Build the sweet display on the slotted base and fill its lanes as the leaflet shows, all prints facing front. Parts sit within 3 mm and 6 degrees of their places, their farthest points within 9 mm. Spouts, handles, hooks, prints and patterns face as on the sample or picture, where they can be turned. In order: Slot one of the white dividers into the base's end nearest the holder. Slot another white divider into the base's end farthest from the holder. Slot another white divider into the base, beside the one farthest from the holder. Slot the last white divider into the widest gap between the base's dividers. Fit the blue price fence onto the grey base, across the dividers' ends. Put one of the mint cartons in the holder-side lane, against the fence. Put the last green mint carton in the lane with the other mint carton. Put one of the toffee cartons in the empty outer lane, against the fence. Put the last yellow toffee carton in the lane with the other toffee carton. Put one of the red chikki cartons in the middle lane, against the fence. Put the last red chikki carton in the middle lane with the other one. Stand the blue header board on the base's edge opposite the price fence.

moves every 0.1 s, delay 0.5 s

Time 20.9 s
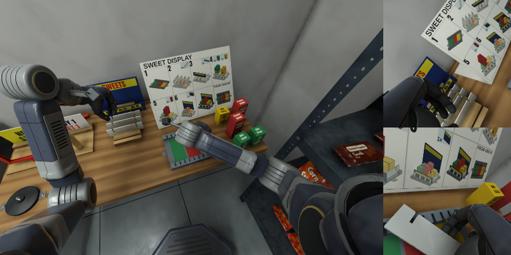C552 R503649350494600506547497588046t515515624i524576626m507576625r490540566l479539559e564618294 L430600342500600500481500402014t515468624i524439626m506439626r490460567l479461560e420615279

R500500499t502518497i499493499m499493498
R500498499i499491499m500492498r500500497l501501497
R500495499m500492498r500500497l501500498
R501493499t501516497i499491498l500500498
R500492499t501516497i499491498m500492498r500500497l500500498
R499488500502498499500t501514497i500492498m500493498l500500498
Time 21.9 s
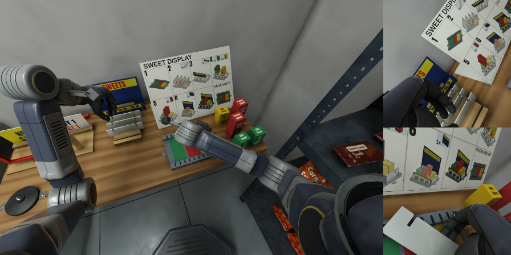C552 R503648350494600507547497588031t515523624i523569625m506569624r491540561l479539555e564618294 L430600342500600500480500402014t515468624i524439626m506439626r490460567l479461560e420615279

R496493502508493497500t499495503i501500502m500499502
Rt499497502i501499501m500498501r500500507
R500500499t500504500i500496500m500495500l500500502
Ri500495500m500496500
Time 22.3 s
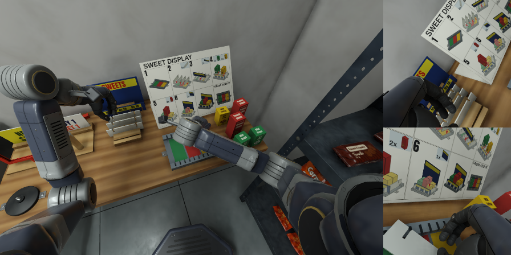C552 R502642351497599511542491590010t516537621i523561623m506562623r491540558l479540553e565615297 L430600342500600500480500402014t515468624i524439626m506439626r490460567l479461560e420615279

Rt500504500i500495500m500496500
Rt499503500i500495500m500495500
Rt499501500m500498500
R501502498498502501500t500490500i500512500m500512500
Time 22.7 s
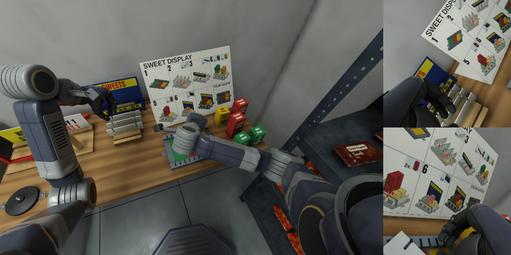C552 R499636353502596528527473592011t515534624i524559625m506559625r490540565l479539559e566613299 L430600342500600500480500402014t515468624i524439626m506439626r490460567l479461560e420615279

R501506495493505502500t500481500i502524501m500522500
R502510492489508504500t500475500i500523500m500526500
R502511491488510506500i499518499
R502511492488510506500
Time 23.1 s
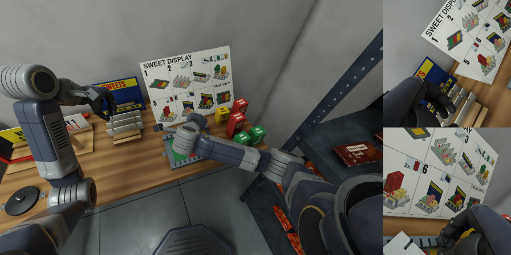C552 R499636353502596528527473592000t515538624i524553626m506554625r490540566l479539559e566613299 L430600342500600500480500402014t515468624i524439626m506439626r490460567l479461560e420615279

R503510493490508505500
R502506495494505504500
hold
R500500498499501500500
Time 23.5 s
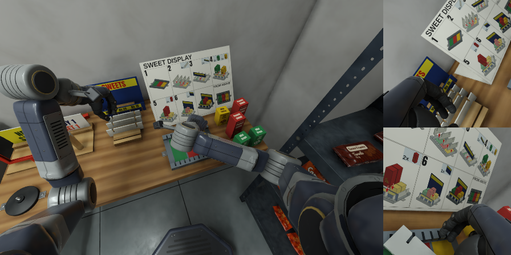C552 R500639351500598518534483592036t515522624i525573626m506573625r490540566l479539559e564615298 L430600342500600500481500402014t515468624i524439626m506439626r490460567l479461560e420615279

hold
hold
R501499500
hold
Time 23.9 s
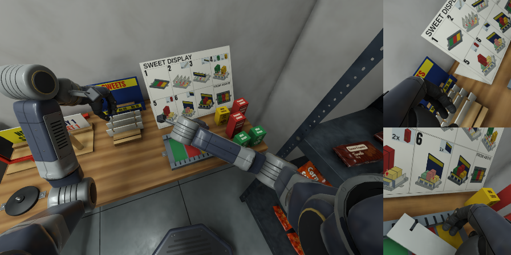C552 R500643348494600505546498589054t515512624i524581625m506581625r490540566l479539559e562617296 L430600342500600500480500402014t515468624i524439626m506439626r490460567l479461560e420615279

hold
hold
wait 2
R502500499
hold
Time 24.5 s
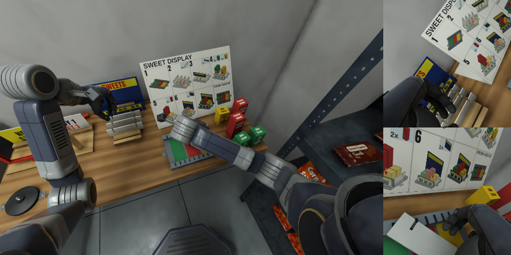C552 R500644348493600503547500588054t515512624i524581625m506581625r490540566l479539559e561617297 L430600342500600500480500402014t515468624i524439626m506439626r490460567l479461560e420615279

hold
R500501499
R500507499
R500512499
R500513499e502502497
R500510499
R500505499
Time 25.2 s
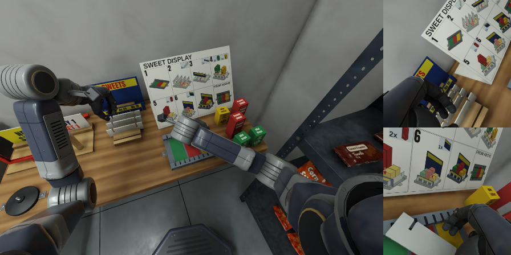C552 R500644348493600503547500588054t515512624i524581625m506581625r490540566l479539559e561617296 L430600342500600500480500402014t515468624i524439626m506439626r490460567l479461560e420615279

hold
hold
Rt500506500i500495500m500495500
hold
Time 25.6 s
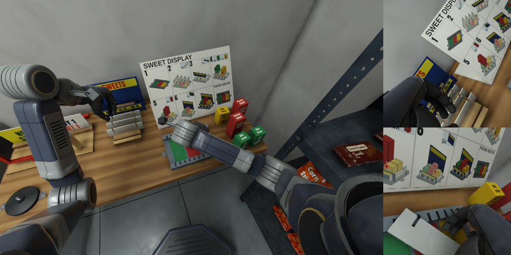C552 R500648347493600503547500588054t515512624i524581625m506581625r490540566l479539559e562618295 L430600342500600500480500402014t515468624i524439626m506439626r490460567l479461560e420615279

Rt500506500i500495500
Rt500504500i500495500m500496500
Rt500503500m500496500
Rt500499500i500501500m500496500
Rt501500500i500501500m500501500
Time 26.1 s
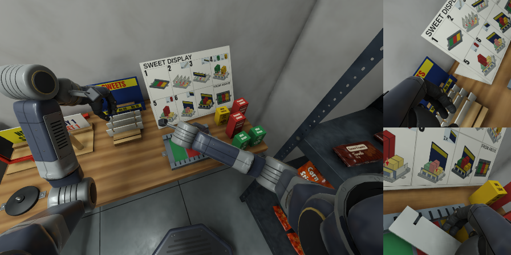C552 R500649348493600504547500588054t515512624i524581625m506582625r490540566l479539559e562618295 L430600342500600500480500402014t515468624i524439626m506439626r490460567l479461560e420615279

Rt501505500i500498500m500499500r500500498l500500499
Rr500500497l501500498
Rl501500497
Rt500504499m500498500r500500497
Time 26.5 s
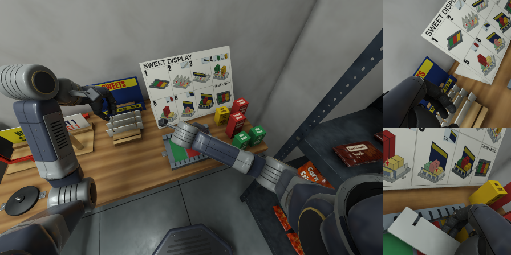C552 R500649347493600504547500588043t515518624i524575625m506576625r490540566l479539559e562618294 L430600342500600500480500402014t515468624i524439626m506439626r490460567l479461560e420615279

Ri500497500l500501498
Rr500501498
hold
R500499500500502500500
R500499501500506501500
R500499502501511501500
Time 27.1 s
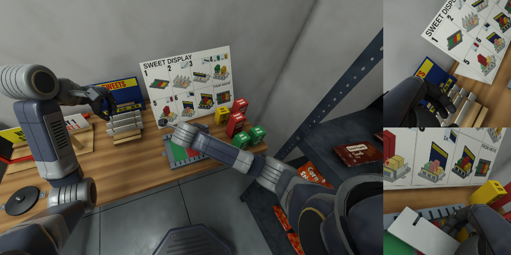C552 R500649347493600503547500588042t515518625i524575625m506576625r490540563l479539557e562618295 L430600342500600500480500402014t515468624i524439626m506439626r490460567l479461560e420615279

R500499503501515501500
R499499504501517501500
R499500505501518501500
R500500505501518501500
R500499505501518501500e485494508
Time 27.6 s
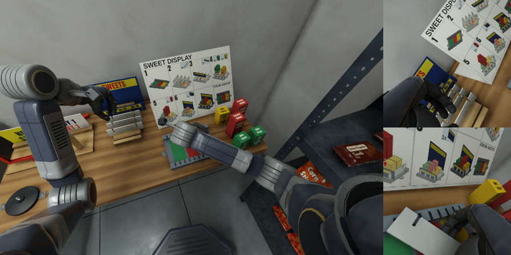C552 R500649348493600504550500586042t515518624i524575626m507575625r490541561l479540555e561618295 L430600342500600500481500402014t515468624i524439626m506439626r490460567l479461560e420615279

R499499506501517501500e485493509
R499500506501516501500e485494507
R499500505502515501500
R500500504502512500500
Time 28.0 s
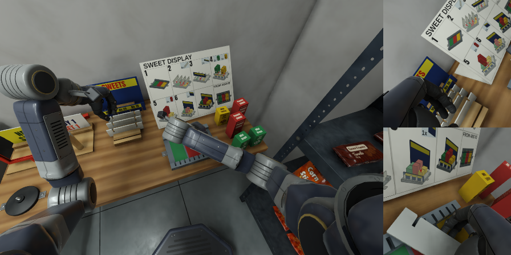C552 R500649350493600507571500571042t515518624i524575626m507575625r490541561l479540555e554617297 L430600342500600500481500402014t515468624i524439626m506439626r490460567l479461560e420615279

R500500503501508500500
R501500502500505500500
R501500500
hold
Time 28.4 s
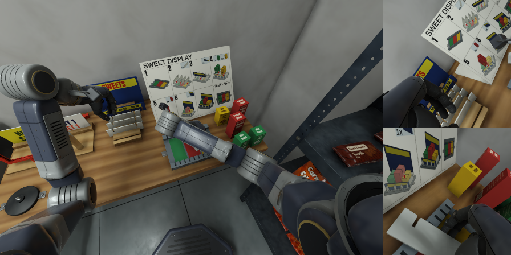C552 R499649353494599510587500550042t514518624i524574626m507575625r490541561l479540555e547615301 L430600342500600500481500402014t515468624i524439626m506439626r490460567l479461560e420615279

hold
Rt502508499i499496499m500496499r500500499l500500499
Rt502513499i499494499m500494499r500501498l500501498
R500499499r500500497
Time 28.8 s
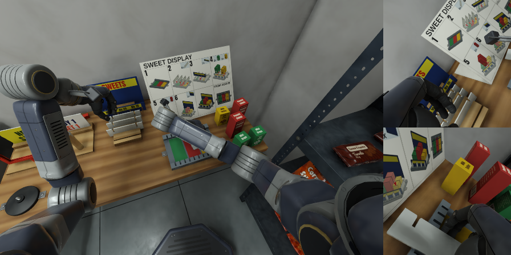C552 R499649355495599512593500537042t514518624i524574626m507575625r490541561l479540555e543614302 L430600342500600500481500402014t515468624i524439626m506439626r490460567l479461560e420615279

R500497500501500501500t502514498i499493499m499494499r500501497l500501498e501496504
R498494500l500501498e508484516
R500494499t501513498r500501498l500501498e513472526
R503493499e511476520
R503491500499500499500e505484512
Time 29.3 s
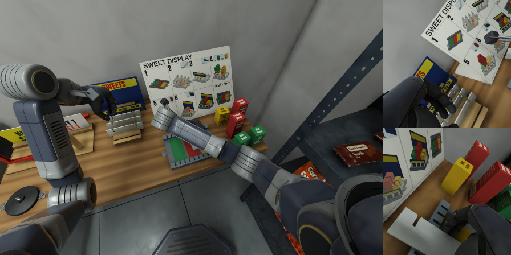C552 R499649355495599512593500537041t515519624i524574625m507575625r490542560l478541554e543614302 L430600342500600500481500402014t515468624i524439626m506439626r490460567l479461560e420615279

R500487500500497497500e502480514
R497483500502492495500e501473517
R494481501504485490500e498473515
R492482502506479485500e494477512
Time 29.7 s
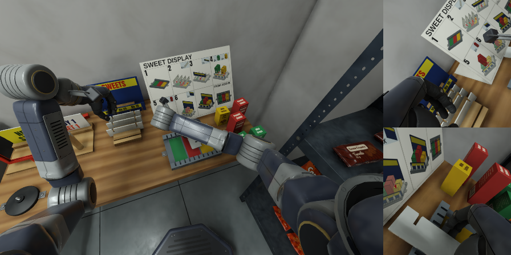C552 R499647355495599513593500537040t516519625i523574625m506575625r490542557l478542552e547607308 L430600342500600500481500402014t515468624i524439626m506439626r490460567l479461560e420615279

R491483502509475483500t499513498r499501499
R491485502511474483500
R491487502513474484500
R492487502515475486500
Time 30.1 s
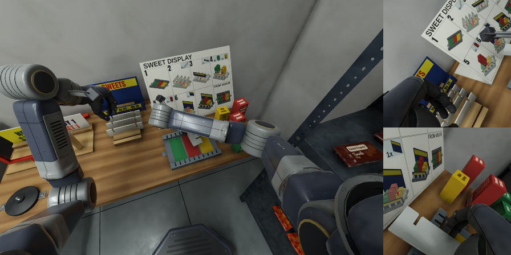C552 R498641355500599515589493545040t516519625i523574625m506575625r490542557l478542551e548598314 L430600342500600500480500402014t515468624i524439626m506439626r490460567l479461560e420615279

R493487502516475488500e507481507
R493488501517475489500
R494489501518476492500
R494490501517477494500
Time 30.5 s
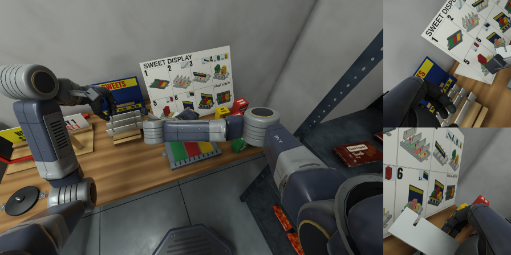C552 R495634357517593532561465571040t514519625i523574625m506575625r490543556l478542551e547589318 L430600342500600500480500402014t515468624i524439626m506439626r490460567l479461560e420615279

R496492501514482496500e508486503
R498496501510488499500e505490502
R499498500505494500500
hold
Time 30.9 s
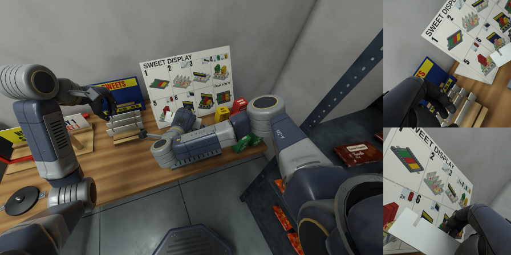C552 R491628359515578561522437575040t514519625i523574625m506575625r490543556l478542551e550582321 L430600342500600500480500402014t515468624i524439626m506439626r490460567l479461560e420615279

hold
L509501504497499500500
L518503511494498501500
L530507520490496502500
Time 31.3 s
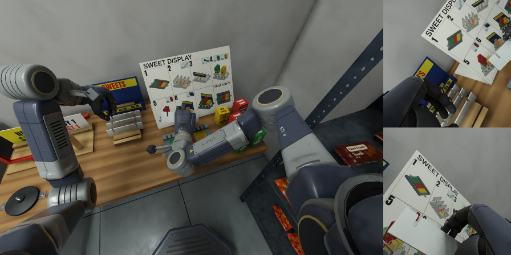C552 R489625361502565576502424564040t514519625i523574625m506575625r490543556l478542551e553576322 L430600342500600500480500402014t515468624i524439626m506439626r490460567l479461560e420615279

L540510527487495502500
L546512531485495501500
L548514532484494501500
L547514532485494501500
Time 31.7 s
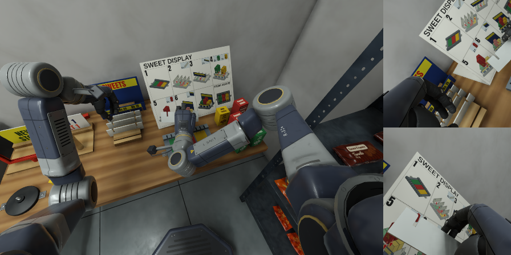C552 R489625361502564577501423564040t514519625i523574625m506575625r490543556l478542551e554576323 L431600342500600498481498402014t515468624i524439626m506439626r490460567l479461560e420614280

L545513530485494501500
L540513526487495500500
L535513522489496499500
L530513517491496499500
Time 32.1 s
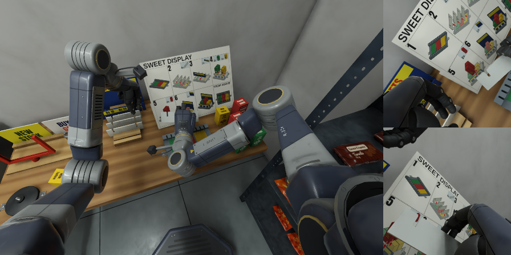C552 R489625361502564576502423564040t514519625i523574625m506575625r490543556l478542551e553576322 L447605353498598479488479403014t515468624i524439626m506439626r490460567l479461560e428606291

L522512508494497499500
L513511501497498499500
L505506499499499500500
hold
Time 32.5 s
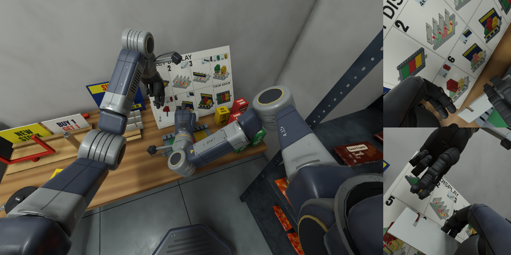C552 R489625361502564576502423564040t514519625i523574625m506575625r490543556l478542551e553576322 L469612366500589454497454411014t515468624i524439626m506439626r490460567l479461560e442592302

Rt502513498i500494499
hold
L500501497
L501507490501500500500
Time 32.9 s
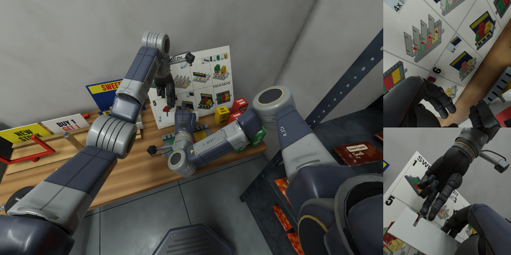C552 R489625361502564576502423564040t514519625i523574625m506575625r490543556l478542551e553576322 L477617369502584445500445416014t515468624i524439626m506439626r490460567l479461560e450582305

L501512485502500500500
L500513485
L500510489
L500505494
hold
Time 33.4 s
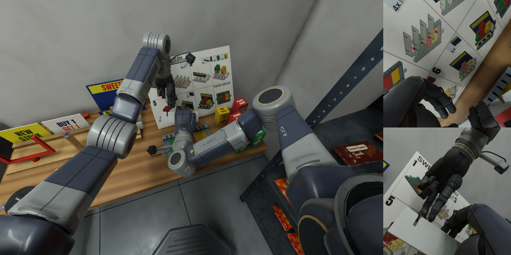C552 R489625361502564576502423564040t515519625i524574625m506575625r490543556l478542551e553576322 L477617369502584446501446416014t515468624i524439626m506439626r490460567l479461560e451582305

hold
hold
hold
hold
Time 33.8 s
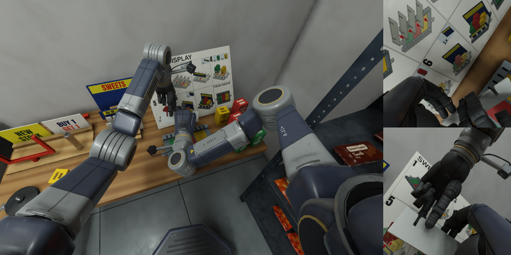C552 R489625361502564576502423564040t515519625i524574625m506575625r490543556l478542551e553576322 L478622364502585447501447415014t515468624i524439626m506439626r490460567l479461560e449592301

L500499499
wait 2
Lt500497500i500503500m500503500
Lt500495500i500506500m500505500
Lm500506500
L500499498t500495500i500506500m500506500
Lt499495500i500506500m500506500
Lt499497500
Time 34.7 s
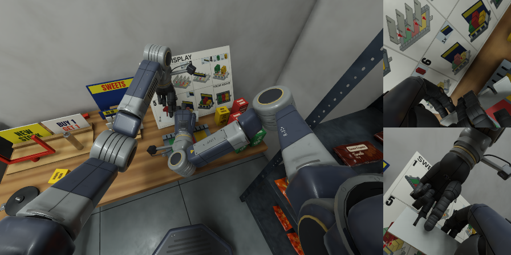C552 R489625361502564576502423564040t515519625i524574625m506575625r490543556l478542551e553576322 L478623364502585447501447415014t515467624i524439626m506439626r490460567l479461560e449592301

Lt500496498i499503498m500502498r500499499l500500499
Lt501491496i498504497m500503497r500500497l500500497
Lt501487495i498505497m500504497l501500497
Rt501510498i499493499m500495499 Lt503487495i499502499r500500497
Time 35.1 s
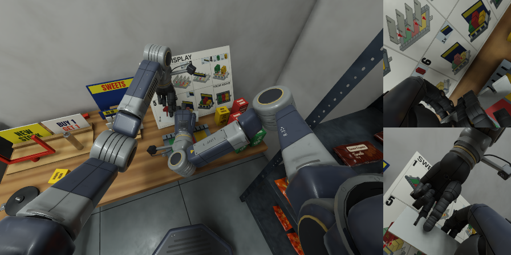C552 R489625361502564576502423564040t515519625i524574625m506575625r490543556l478542551e553576322 L478623364502585447501447415003t516463625i524445626m506445626r490460567l479461560e449592301

Ri499492499 Li499503499r500500497l501499497
Lt503488496m499506497r500500497
Rt502510498i499492499m500498500 Lr500500497l500500498
Rt502509498i499493499 Lr500500497l500500498
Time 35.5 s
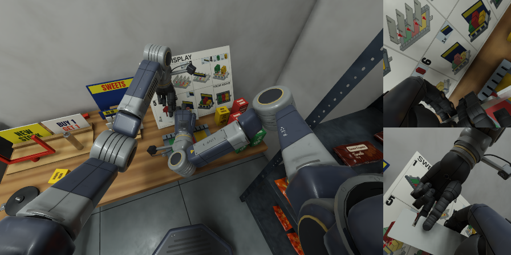C552 R489625361502564576502424564031t514524624i524571625m506571624r490543556l478542551e553576322 L478622364502585447501447415001t514463625i524448625m506446625r490460565l478461559e449592301

Rt501504500i500497500m500499500
Rt500499500i500501500m500501500 Lr500499497l500499498
Rt500498500i500502500m500503500
Rt500498500i500503500m500504500
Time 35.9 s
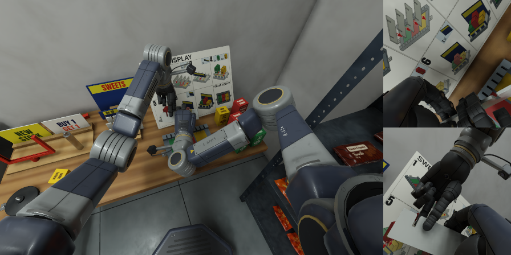C552 R489625361502564576502424564028t514525624i523570625m506566624r490543556l478542551e553576322 L478623364502585447500447415000t515462624i523448625m506446625r490460561l479460555e449592301

Rt500497500i500504500m500505500 Lr499499499l500499499
Rt501489500i500511500m500512501r500498504l501498502
Rt501485500i500515500m500517501r500499503l500499503
Rt501488500i500510500m500517501r500498507l501498505 Lr500498499
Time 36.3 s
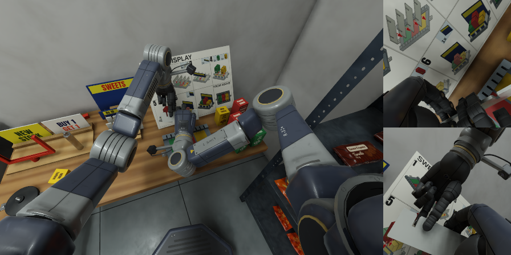C552 R489625361502564576502424564029t513524624i524570625m506566624r490543556l478542551e553576322 L478623364502585447500447415000t515462624i523448625m506446625r491460558l479460553e449592301

Rt501494500m500508501l500499503
Rm500501500r500500504
Rr500500502l500500502
Rr500500502
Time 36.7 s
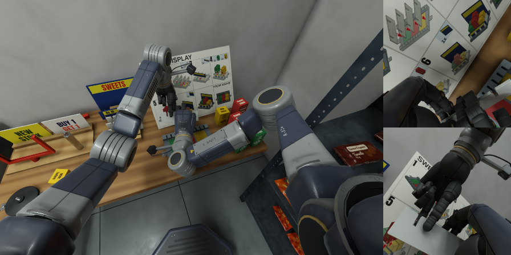C552 R489625361502564576502424564041t514519624i524577625m506573624r490542557l478542552e553576322 L478623364502585447500447415000t515462624i523447625m506446625r490459557l478459552e449592301

hold
Rr500500502l501500502
hold
hold
R500492491
